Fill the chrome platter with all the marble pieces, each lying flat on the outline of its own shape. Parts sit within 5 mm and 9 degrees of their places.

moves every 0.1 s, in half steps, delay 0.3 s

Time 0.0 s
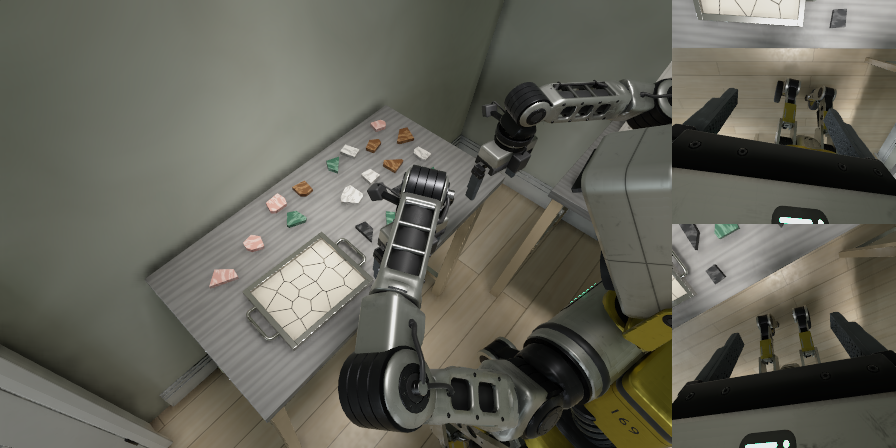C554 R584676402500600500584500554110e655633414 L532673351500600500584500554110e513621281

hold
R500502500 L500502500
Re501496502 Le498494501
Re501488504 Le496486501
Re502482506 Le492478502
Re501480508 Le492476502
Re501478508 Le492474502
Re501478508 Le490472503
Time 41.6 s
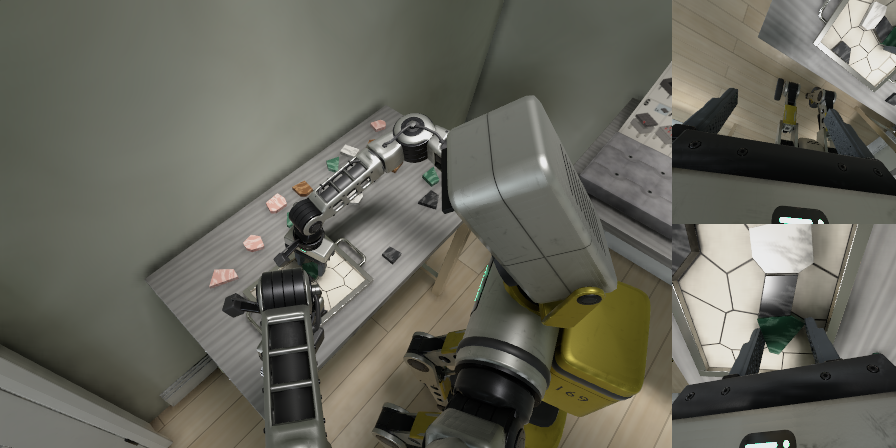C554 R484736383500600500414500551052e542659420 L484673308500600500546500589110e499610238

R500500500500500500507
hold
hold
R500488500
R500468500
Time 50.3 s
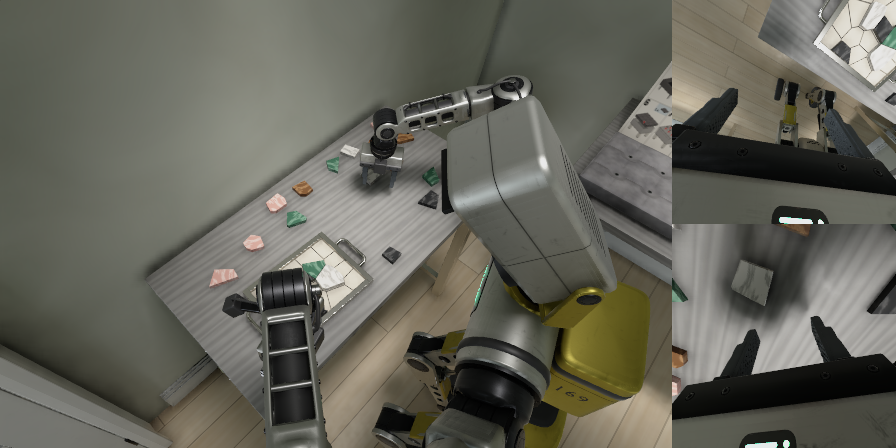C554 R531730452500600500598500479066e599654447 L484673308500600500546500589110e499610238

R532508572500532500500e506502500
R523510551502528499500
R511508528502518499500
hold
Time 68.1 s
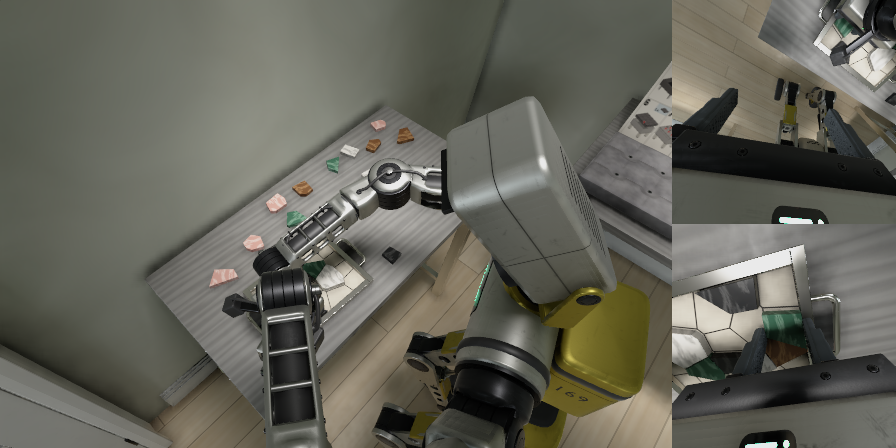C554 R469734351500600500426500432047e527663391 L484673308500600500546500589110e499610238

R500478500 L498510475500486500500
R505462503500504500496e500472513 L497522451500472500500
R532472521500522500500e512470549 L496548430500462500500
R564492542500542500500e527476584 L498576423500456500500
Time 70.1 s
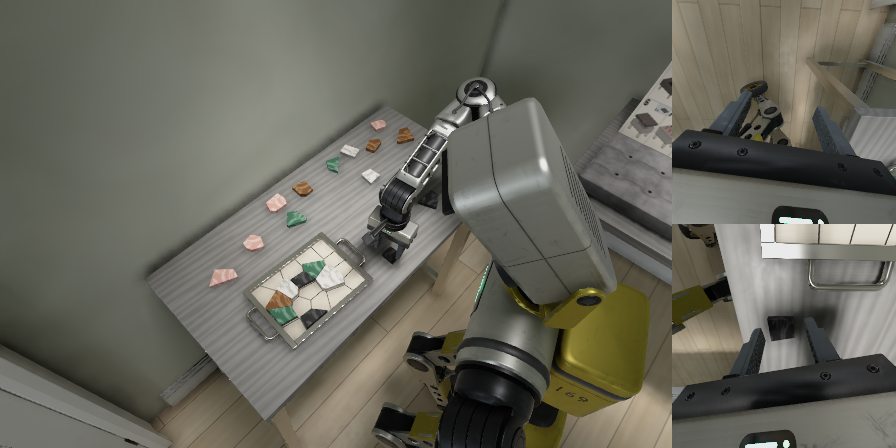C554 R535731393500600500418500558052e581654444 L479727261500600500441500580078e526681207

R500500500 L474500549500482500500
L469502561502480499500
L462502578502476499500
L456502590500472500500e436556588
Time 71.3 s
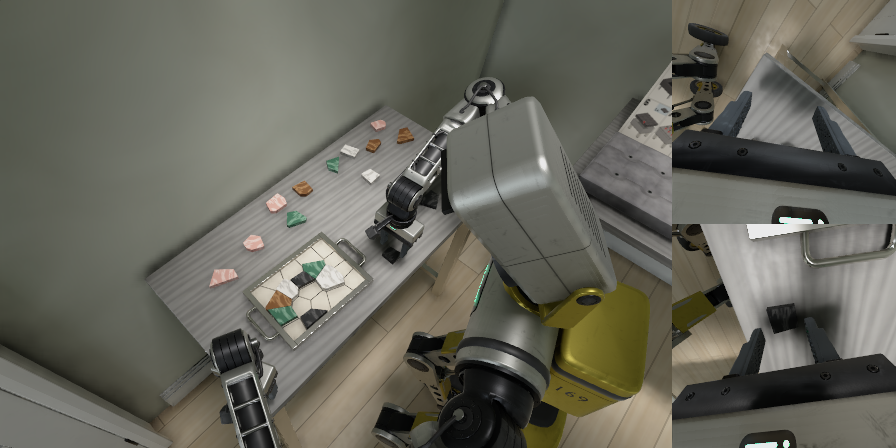C554 R537732395500600500424500565052e585654445 L455728311501600499405501531078e486688248

L463502575501468502500
L475502552501474502500
L487502525503484501500
hold
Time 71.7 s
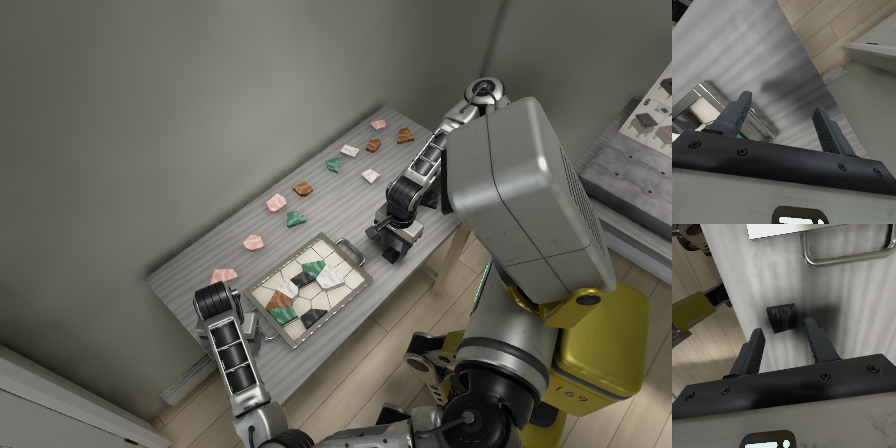C554 R537732395500600500424500565052e585654445 L445728333500600499400501504078e480685271

hold
L500500500
R501506502
R501520502
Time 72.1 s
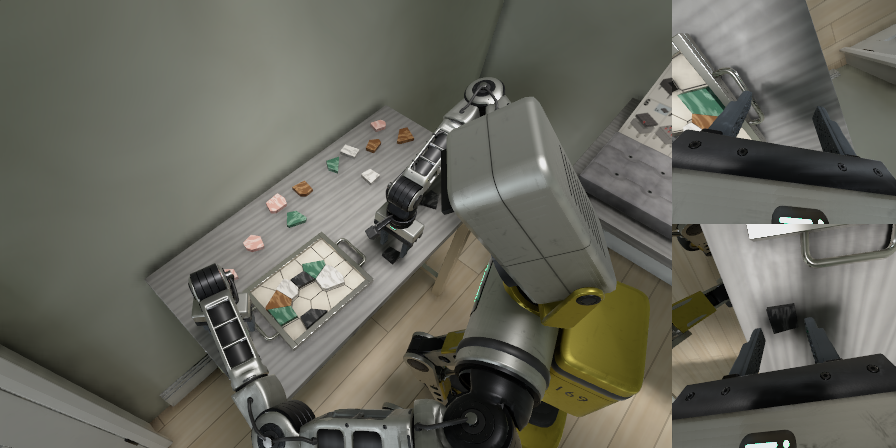C554 R537732395500600500424500565052e585654445 L441728339500600500400500491078e479684279

R500532500499498498500
R500528500
R500518500
R500508500
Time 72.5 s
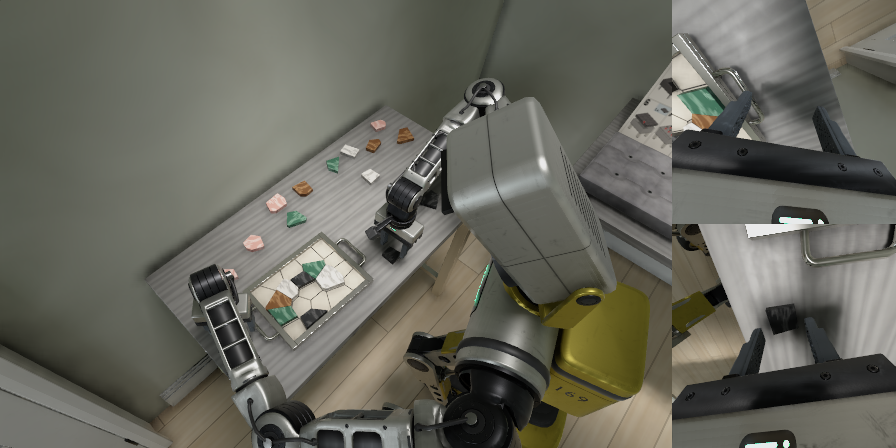C554 R537734395500600500424500565052e584655445 L441728339500600500400500491078e479684279

R500504500501500502460
R500502500501500502460
R500500500500500500460
R500500500500500500490
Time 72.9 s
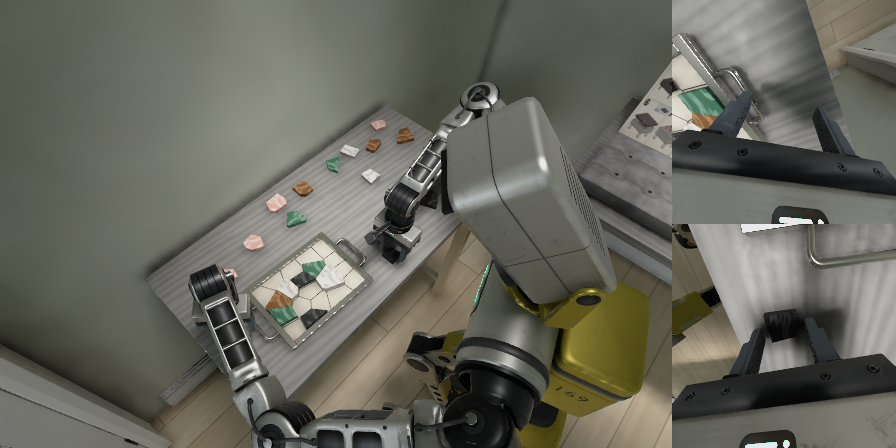C554 R537738396501600499424501565052e583657445 L441728339500600500400500492078e479684279

R500492500500500500490
R500472500500500500490e500480500
R500450500
R500436500
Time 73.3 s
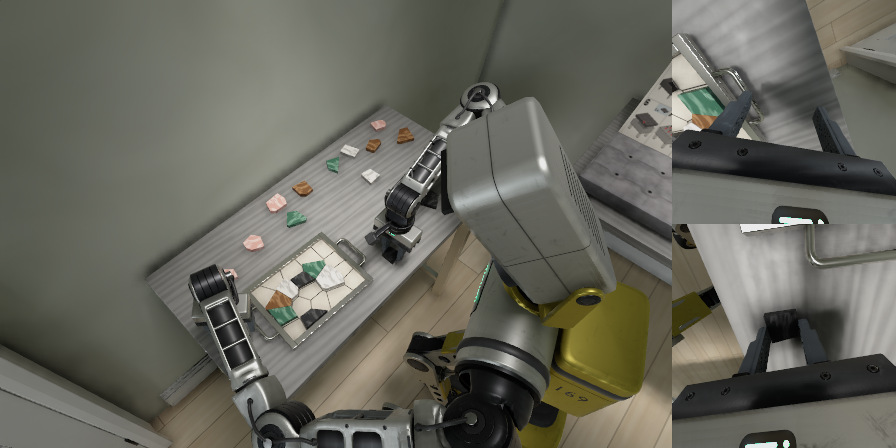C554 R537738396500600500424500565037e583658445 L441728339500600500400500492078e479684279

R500438500
R500462500
hold
R500500500
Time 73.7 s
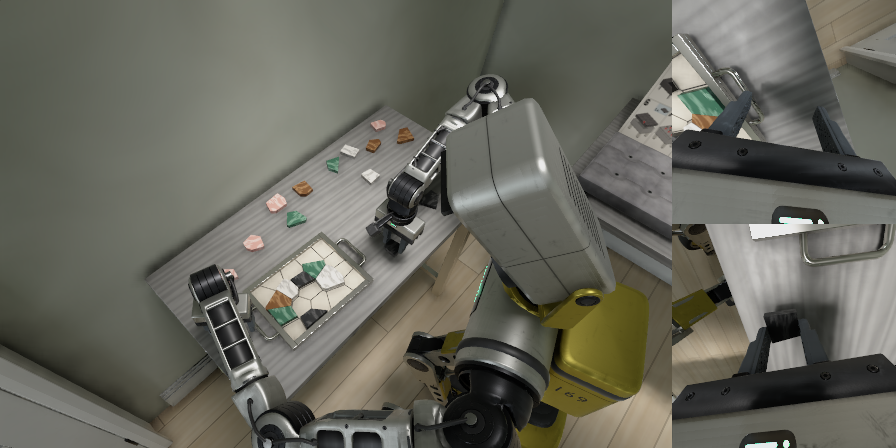C554 R537727396500600500424500565037e585653445 L441728339500600500400500492078e479684279

hold
B502500498
B512500486
B526499468
R499502503 L497504505 B539498452
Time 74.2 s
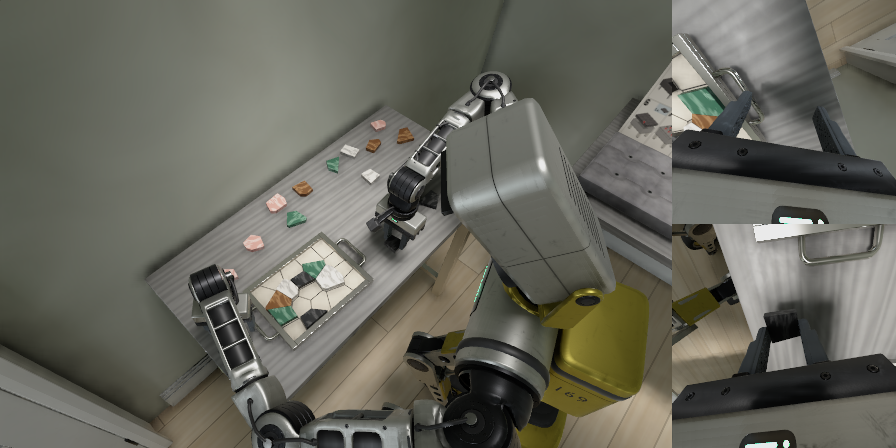C554 R537724395500600500424500565037e586651445 L441728339500600500400500492078e479684279

B544498446
L501500504 B541499451
L502498499 B529499465
B513499484
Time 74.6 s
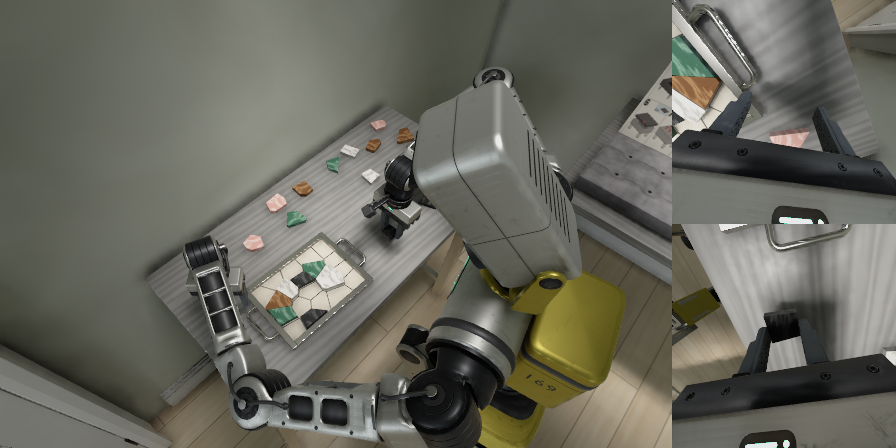C554 R535724406500600500431500572037e588651450 L434729360500600500400500502078e469684292

R501498497 L500498494
hold
L499500498
hold
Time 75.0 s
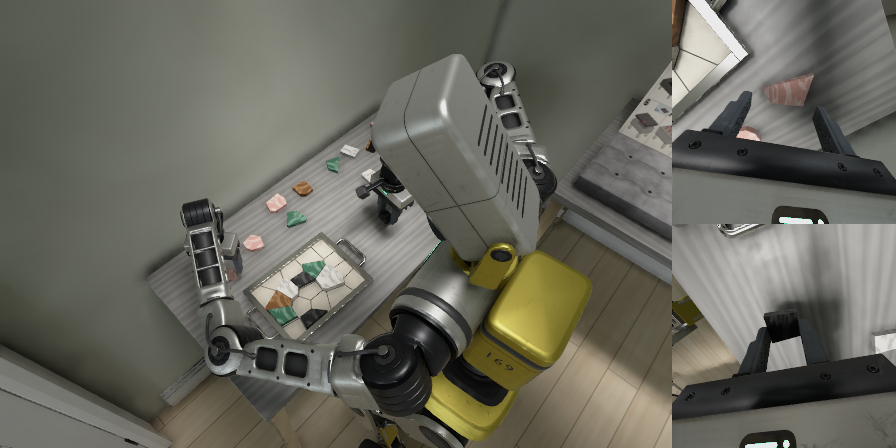C554 R534724415500600499437500578037e592651455 L429729379500600500401500510078e455684312

hold
R500500500
hold
hold
hold
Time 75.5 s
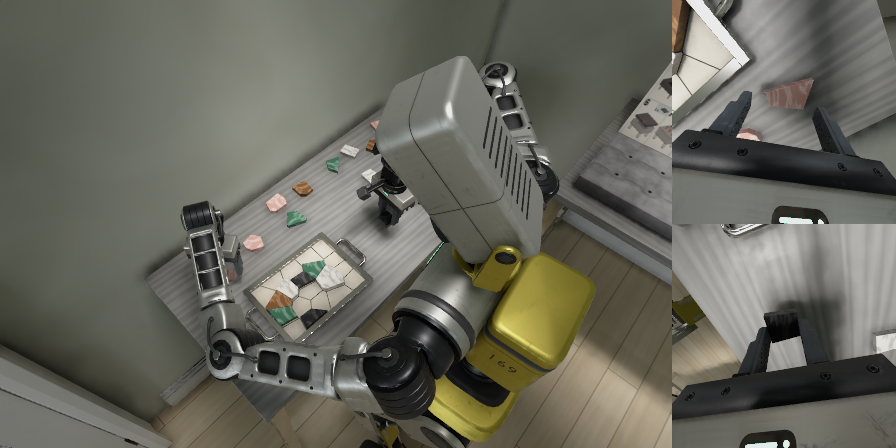C554 R534724415500600500437500578037e592651455 L430728377500600500401500510078e456684311

R484502482500530500500
R467506462500560500500
R447510441500578500500
R437512428500586500500
R430508420500590500500e381514470
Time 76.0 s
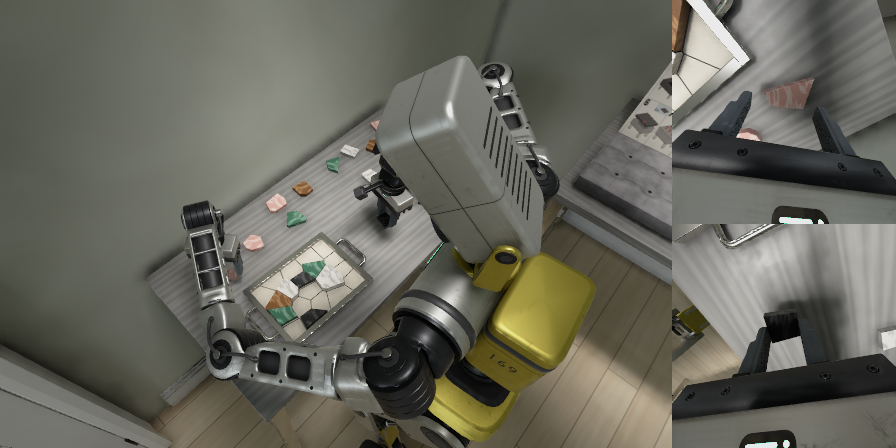C554 R532725412500600500449500586037e590651455 L430728377500600500401500510078e456684311

R430504420500590500500e388512461
R433504425499588503500e404516456
R440506433499586503500e421520457
R454512448498578501500e439518461
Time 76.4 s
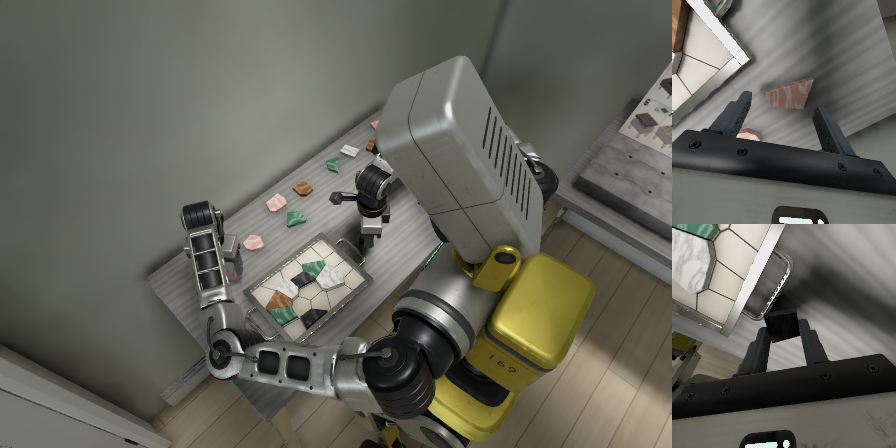C554 R518727397501600500508500600037e567654451 L430728377500600500401500510078e456684311

R467516464500568500500
R484512482501542502500
hold
hold
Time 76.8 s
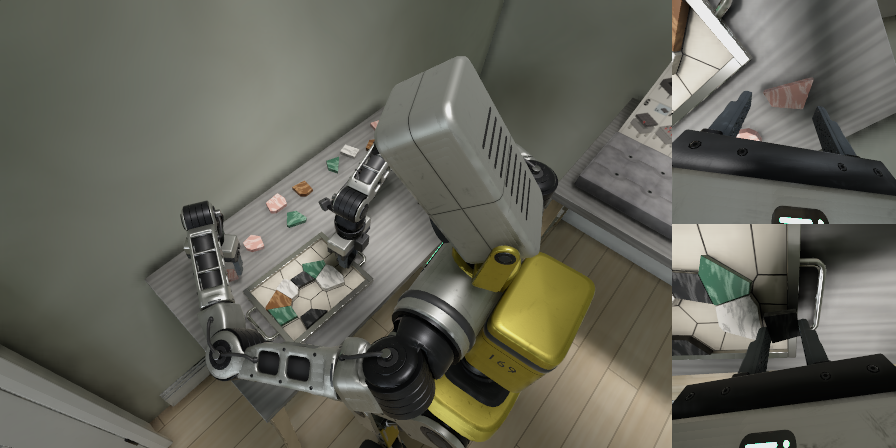C554 R507729385501600500563500578037e549658442 L430728377500600500401500510078e456684311

hold
R502504499
R502508499499500498500
R499516498
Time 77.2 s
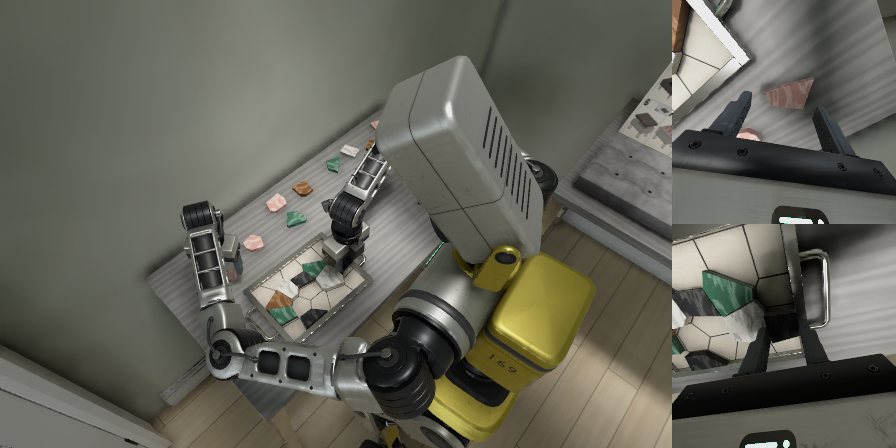C554 R505730383500600500572500570037e547659440 L430728377500600500401500510078e456684311

R497520499
R499516498
R500508500
hold
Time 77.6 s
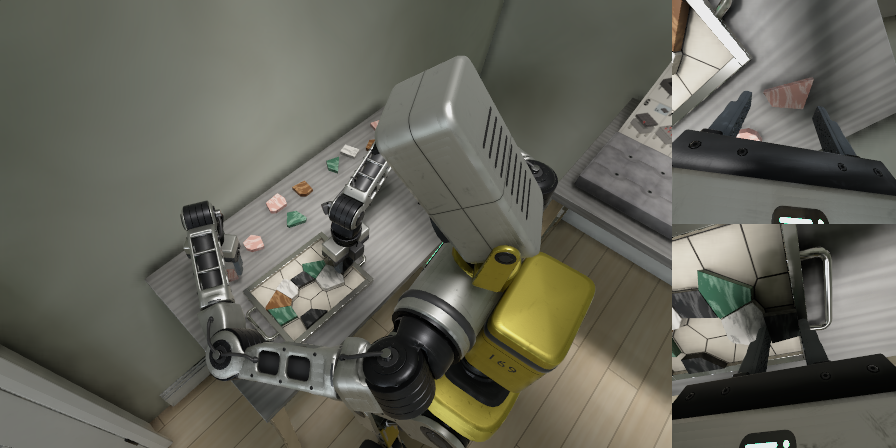C554 R506732383501600500572500570037e546660440 L430728377500600500401500510078e456684311

hold
hold
R500500500500500500510 L498528501
R500500500500500500507 L496554501
L496552501
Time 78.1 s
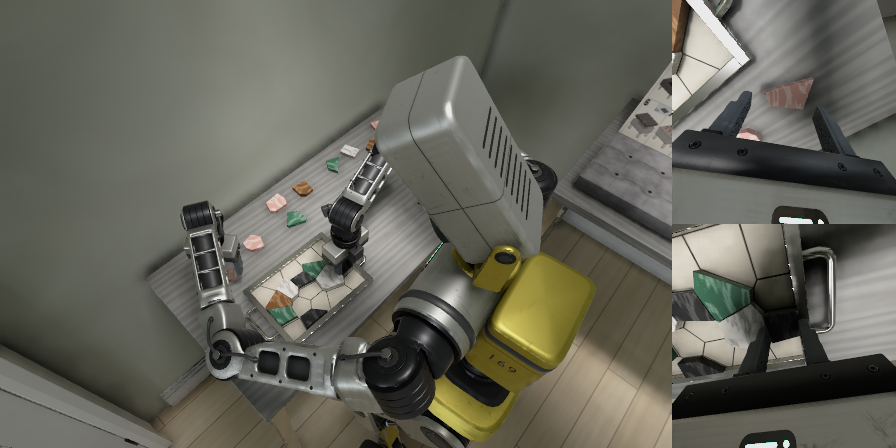C554 R505734383500600500572500570037e546662440 L430728377500600500401500510078e456684311

L499530503
L501514502
L500506500500500500460
L499500498500500500460
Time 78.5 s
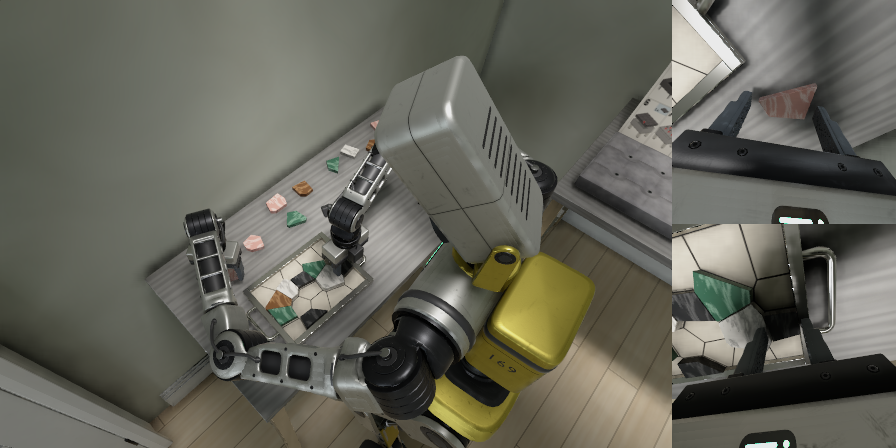C554 R505734383500600500572500570044e546662440 L429736378500600500401500510078e457687311

L500500500500500500460
L500500500
hold
L500500500500498500460
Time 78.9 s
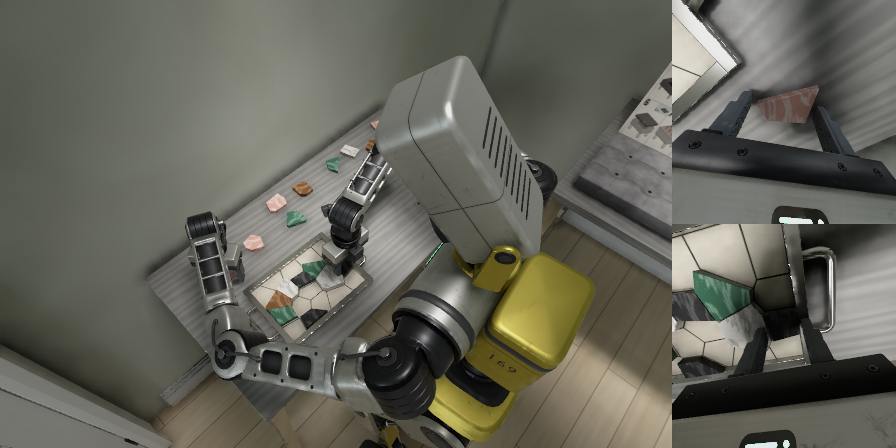C554 R505734383500600500572500570044e546662440 L429738378500600500401500510078e458687312

R500498500 L500496500500498500490
R500480500 L500476500500500500490
R502462506500498500520 L504454499500500500490
R508470537500490500500 L528446495500496500500
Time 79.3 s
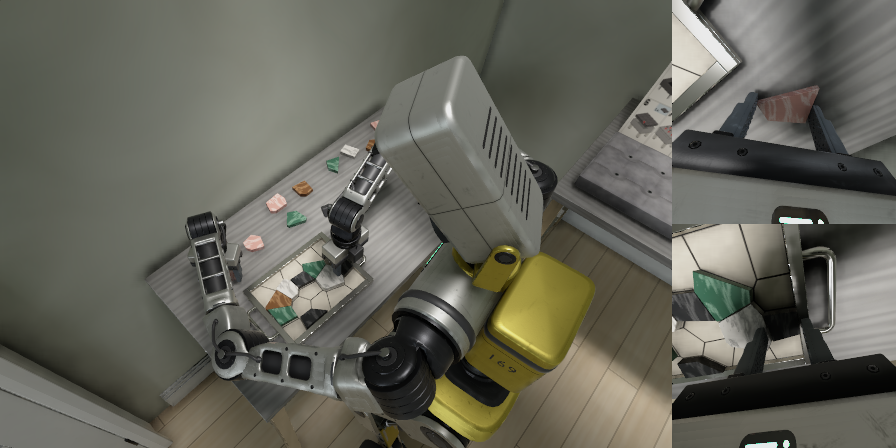C554 R505734383500600500572500570044e546662440 L429738378500600500400500509065e458687312

R515490573500480500500 L560454491500490500500
R522502600500476500500 L591470487500486500500e498510467
R524504612500474500500 L608482484500486500500e491496459
R524504618500474500500 L619494478499486498500e486484464
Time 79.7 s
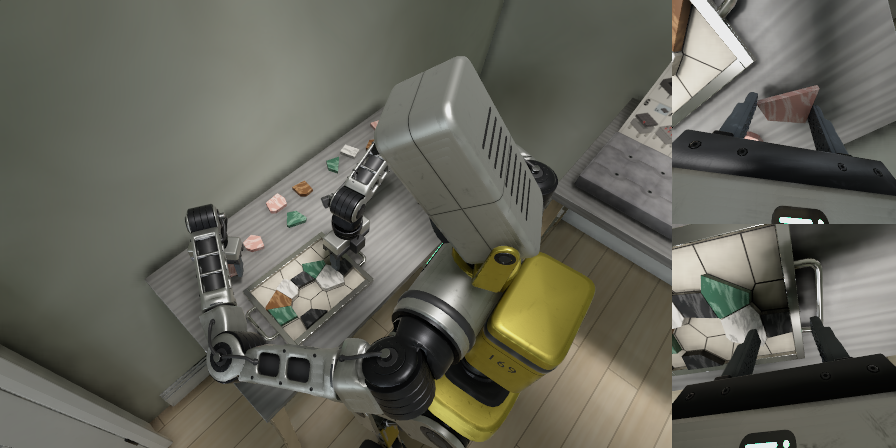C554 R506729388500600500568500573064e549659442 L433730377500600500400500507065e456685310

R524504618500474500500 L622498479499486498500e488480477
R526502618500474500500 L622502479499486498500e497494490
R524502618502472499500 L620500482499486498500e497492503
R524502618502472499500 L622502479499484498500e498494513
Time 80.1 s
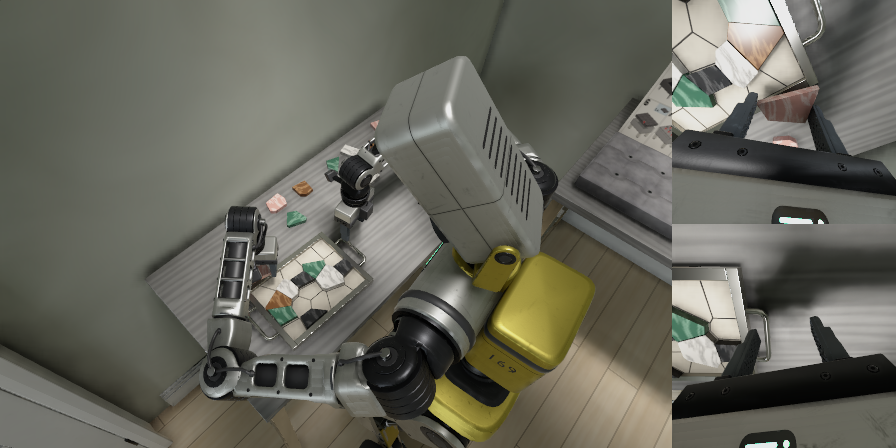C554 R512729412500600500553500585064e567657451 L456726373499600500400499497065e454685303

R524500618500472500500 L620500480499484498500e502496525
R526500618500474500500 L614504482499486498500e507502534
R526500618502474499500 L603508485499488498500e507498540
R524500618502472499500 L578516487499488498500e509502533
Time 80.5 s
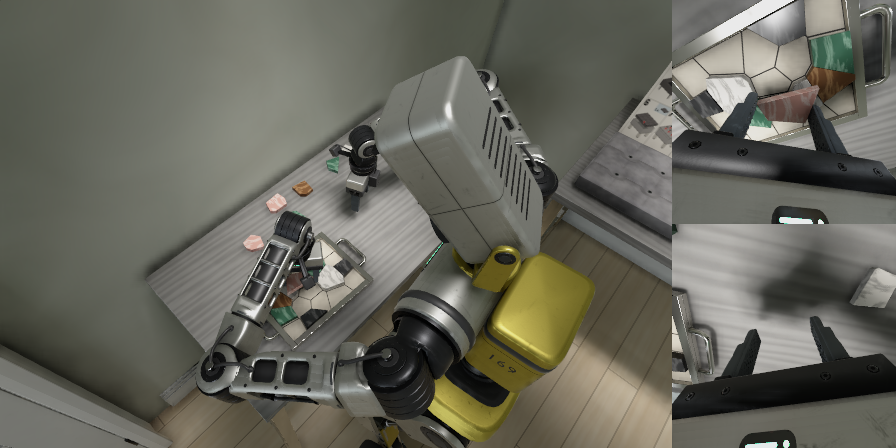C554 R517730437500600500536500593064e583656454 L481726369499600501401499486065e454683302

R524500618500472500500 L554518491500488500500
R523500617500472500500 L528512495
R525502616502474499500 L510504499
R523502610503474501500e488500502 L500500500499500498500
